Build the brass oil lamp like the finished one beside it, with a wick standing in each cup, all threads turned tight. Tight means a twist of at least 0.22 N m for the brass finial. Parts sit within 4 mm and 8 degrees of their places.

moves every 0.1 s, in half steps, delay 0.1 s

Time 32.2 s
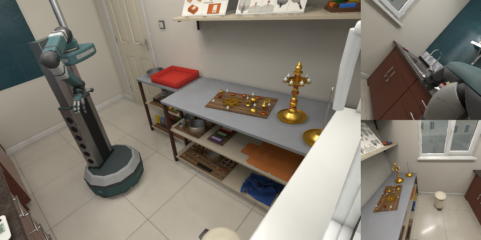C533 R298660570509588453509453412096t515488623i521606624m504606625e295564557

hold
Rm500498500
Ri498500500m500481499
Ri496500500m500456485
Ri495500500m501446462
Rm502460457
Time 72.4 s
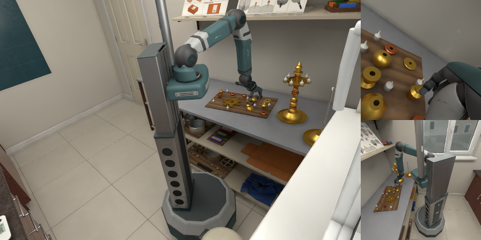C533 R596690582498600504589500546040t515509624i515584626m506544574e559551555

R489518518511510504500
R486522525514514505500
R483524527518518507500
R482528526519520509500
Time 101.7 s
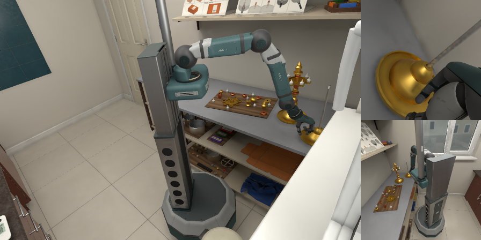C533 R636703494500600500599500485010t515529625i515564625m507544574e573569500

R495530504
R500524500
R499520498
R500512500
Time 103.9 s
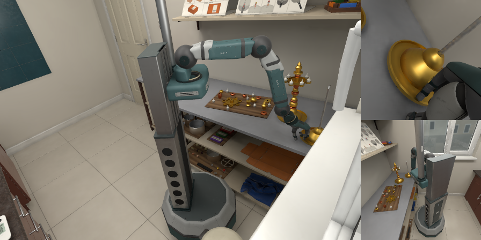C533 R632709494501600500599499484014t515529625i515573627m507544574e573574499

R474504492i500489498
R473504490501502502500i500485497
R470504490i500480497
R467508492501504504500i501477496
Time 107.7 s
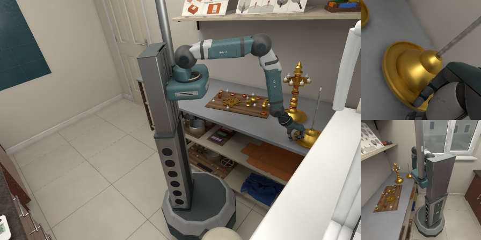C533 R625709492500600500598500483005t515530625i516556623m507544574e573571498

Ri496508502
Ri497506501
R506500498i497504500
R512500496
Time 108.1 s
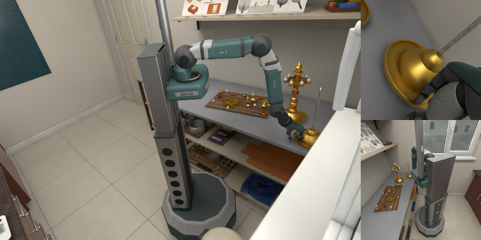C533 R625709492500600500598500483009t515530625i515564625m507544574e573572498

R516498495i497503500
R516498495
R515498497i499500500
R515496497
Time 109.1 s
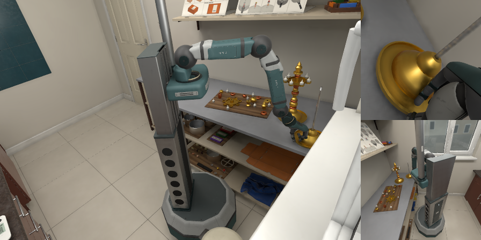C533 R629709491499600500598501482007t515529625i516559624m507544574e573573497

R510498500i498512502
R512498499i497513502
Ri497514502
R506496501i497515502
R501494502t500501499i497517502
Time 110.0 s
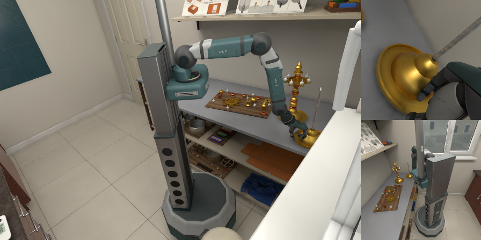C533 R628705492500600500598500483015t515530624i513575627m507544574e573568498

R482450506500500500500i501494500
R468448511i502489499
R458452524500496500500i502489499
R452458540500494500500t500495500i501499499
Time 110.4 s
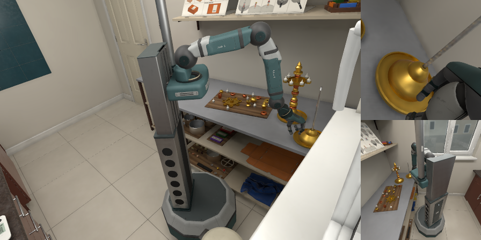C533 R622694494500600500599499484011t515530625i515567626m507544574e571556499

R462470563504496499500t500486499i500511499
R473486582510498497500t500487500
R479496593513498498500
R480500601513496498500i500503500
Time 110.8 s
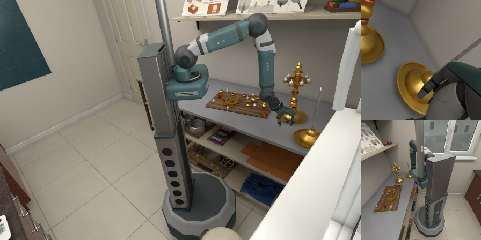C533 R615690510502600506599499486029t515517625i515577625m507544574e570551508

R481500606513494498500
R481500609513494498500
R479500607514494499500
R481500609514494499500
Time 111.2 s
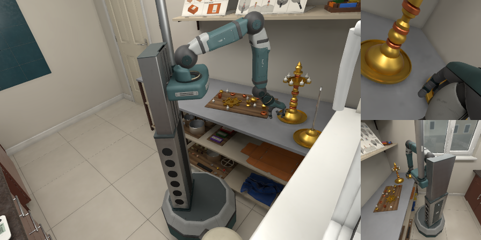C533 R610690532503599516600499491030t515516625i515578625m507544574e570551522

R481500609514492499500
R481500606514492499500
R482500597513494501500
R482500587513494501500
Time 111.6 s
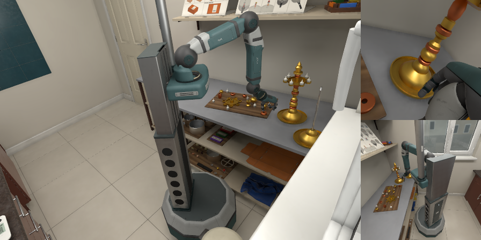C533 R606690554502597526600499496030t515516625i515578625m507544574e568552536

R487500567510496500500
R492500546506496501500
R495500524
R497500510
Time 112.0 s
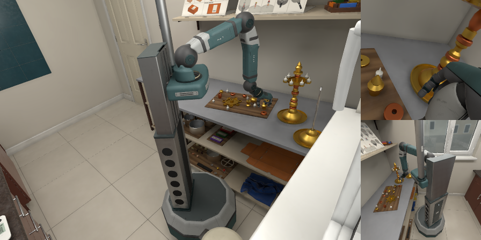C533 R604690565501595530600500499030t515516625i515578625m507544574e566553542

hold
hold
R504510505
R508524514500498500500
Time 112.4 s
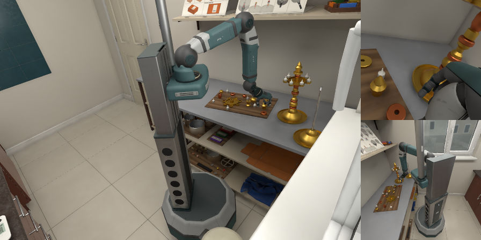C533 R604691566500595531600500499030t515516625i515578625m507544574e566554543

R515542524
R517556527500496500500
R515560521
R508556511
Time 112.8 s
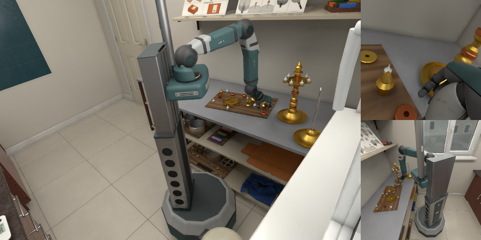C533 R607702571499595531600500501030t515516625i515578625m507544574e567565546

R504544505
R501530502t500507499i500495500
R500516500
R500508500t500506500i500495500
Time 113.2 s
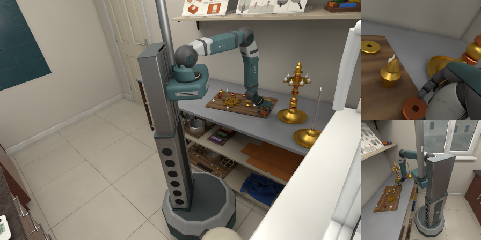C533 R608709571499595531600500501024t515520624i515575625m507544574e568573546

Rt500499500i500499500
Rt500504500i500496500m500500499
Rt501508499i501492499m500500497
Rt501509499
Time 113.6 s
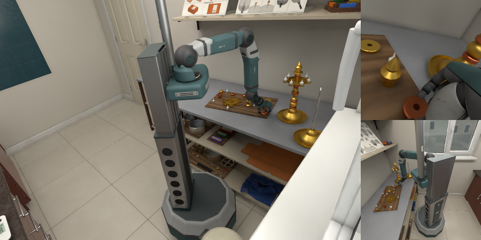C533 R608709572499595531600500501023t515520624i515573625m507544573e568573546

R499500498t501511498i501491498m500500497
R502494499m500500497
R502484499m500500497
R500462497m500500497
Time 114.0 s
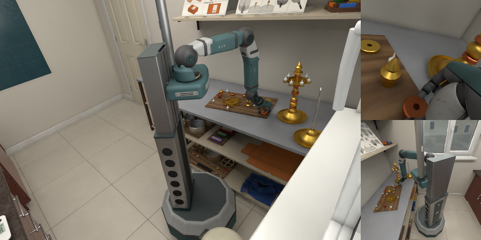C533 R608707571499595531600500501022t515521624i515573625m507544569e567571546

R501442494t500506499i500494499m500500497
R507422482500504500500m500500497
R513410463500508500500m500501498
R520412443500514500500t500508499i501492499m500501498
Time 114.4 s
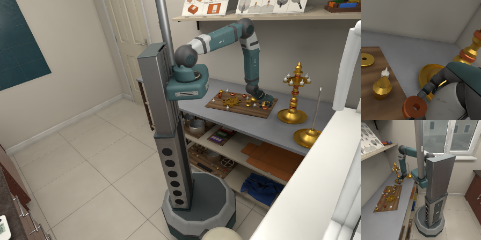C533 R609692567501595531600500498023t515521624i515573625m507544565e566556543

R527420428500516500500t500509499m500501498
R529426421500518500500i501491499
R528428420500518500500t500510498
R527428418500518500500t500509498m500500499
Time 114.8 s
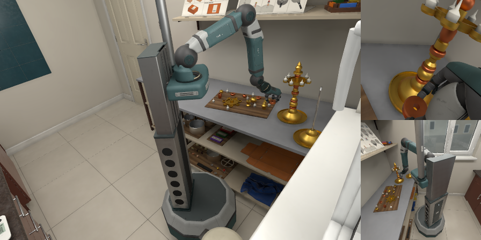C533 R616675551505595531599500485023t515521624i515573625m507545563e564541531

R530426419500518500500i502490498
R531426417500518500500
R528426417498518501500
R528426417498518501500
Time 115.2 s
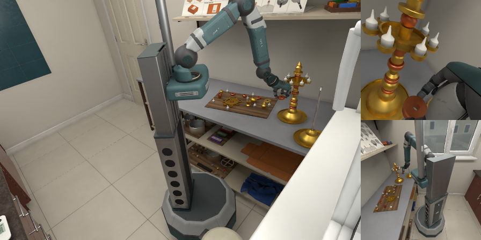C533 R622659534509595530596500472023t515521624i516573625m507545563e559528520

R528428417500518500500
R531428417500516500500
R531426417498516501500
R528424417500516500500
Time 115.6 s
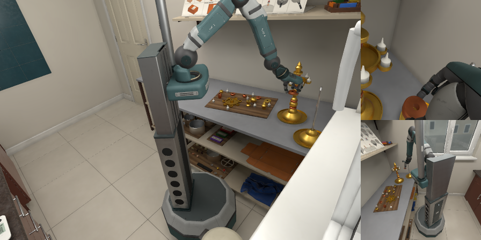C533 R629644517512595529592500460023t515521624i516573625m507545563e551518511

R528426417500516500500
R526432424500514500500
R525440432500512500500
R518456450500508500500
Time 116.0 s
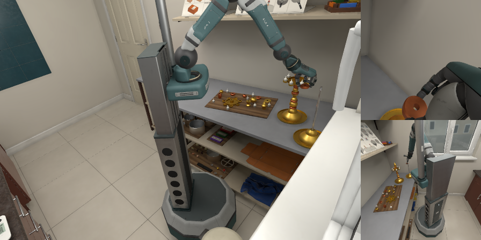C533 R635629502515595527587500450023t515521624i516573625m507545563e545512506

R511470464500506500500
R506484481
R502496493499500498500
hold
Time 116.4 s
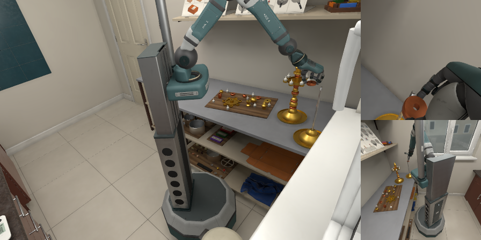C533 R637625497516595527585500448023t515521624i516573625m507545563e543511504

hold
R509500496
R522502493
R537504490
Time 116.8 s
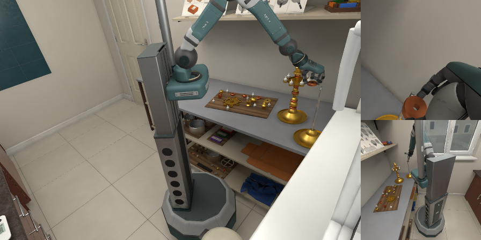C533 R639625496516595526585500448023t515521624i516573625m507545563e544512504

R548506487500502500500
R543504488
R528504491
R514504495
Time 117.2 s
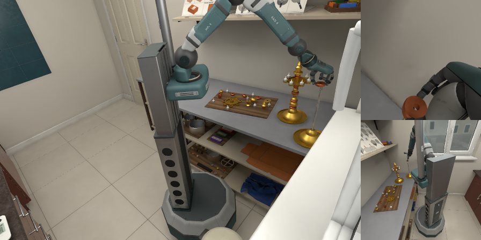C533 R648626494516595526585500448023t515521624i516573625m507545563e549517503

R503508498
R502508499
R500510500
R500510500
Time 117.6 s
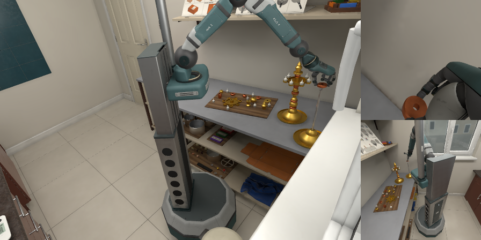C533 R648628494517595526585500448023t515521624i516573625m507545563e551518503

R498510501
R500506500t501510499i500492499
hold
hold
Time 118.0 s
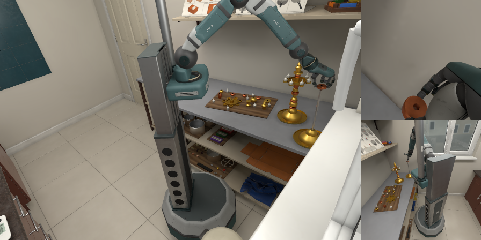C533 R648630494517595526585500448023t515521625i515573625m507545563e551519502

hold
R499512498
R500528500
R500550500
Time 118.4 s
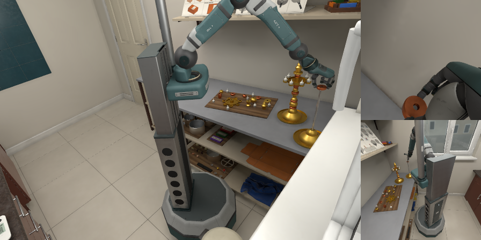C533 R648633494517595526585500448023t516521625i515573625m507545563e553521502

R500568500
R500584500
R500594500
R500600500
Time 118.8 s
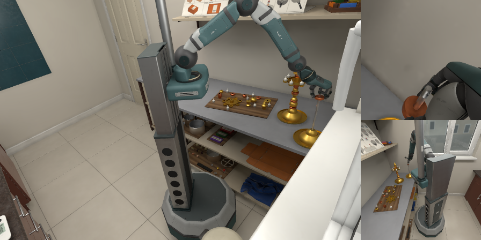C533 R648650494516595526585500448023t516522625i515573625m507545563e560531501

R500602500
R499600498
R499600498t499506499i501493499
R499598498t499507498
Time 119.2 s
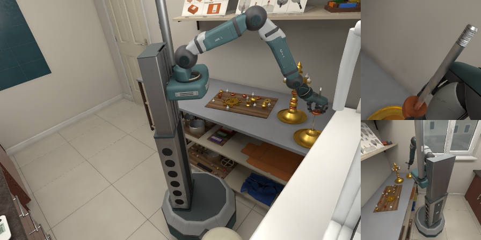C533 R648672494516595526585500448023t515522625i515573625m507545563e568548500

R500592500500500500500t500508498i502491498
R500578500t500509498
R499560498
R499542498t501510498
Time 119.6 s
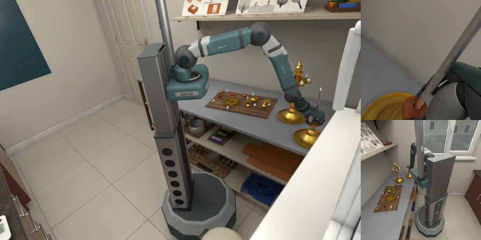C533 R648689494516595526585500448023t515521624i516573625m507545563e572563499

R499528498t500506499i500495499
R499514498t500502500i500498500
Rt500499500i500501500
R500500500t500497500i500503500
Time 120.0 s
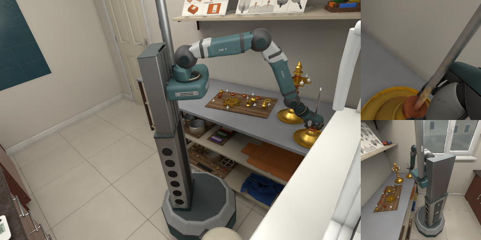C533 R648693494516595526585500448025t515520624i515574625m507545563e573566499

Rt500495500i500505500
Rt500494500i500505500m500499505
Ri500503500m500499506
R498500497t501498500m500500506
R491498487500502500500m500500506
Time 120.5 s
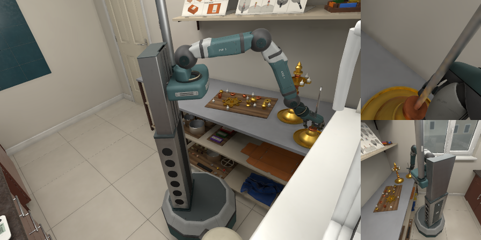C533 R648693494516595526585500448032t514514624i515579625m507544568e573566499

R484494475500506500500m500500505
R473488460500508500500
R464486452500510500500m500500502
R461482471
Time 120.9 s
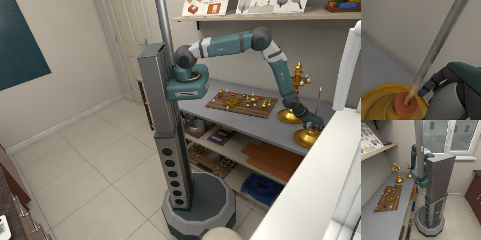C533 R644692488517595526583500444033t515514624i515579625m507544573e571562495

R460480500t500498500i500502500
R462476536500494500500
R461474566500490500500
R460474587500484500500
